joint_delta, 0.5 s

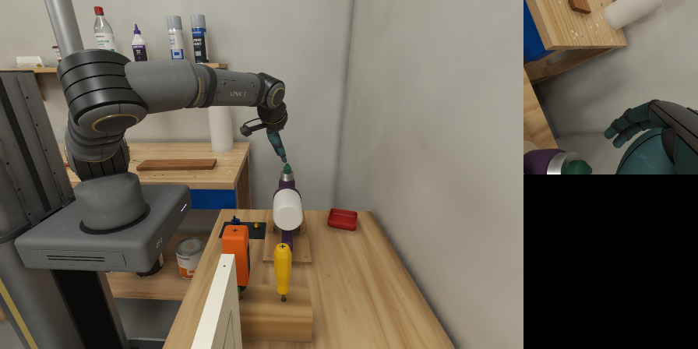R joints 54 60 94 111 -42 45 -60, 451 192 257, 34 6 -94, -18 98 0, 51, tips 12 8 104, 18 71 105, 3 71 105. Torso joints 564. Base. Camera 452 -501 486, -8 92 -38, 100 7 -2

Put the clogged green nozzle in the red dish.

R488509476496489485493481t500512500i500488500m500489500 B500500500
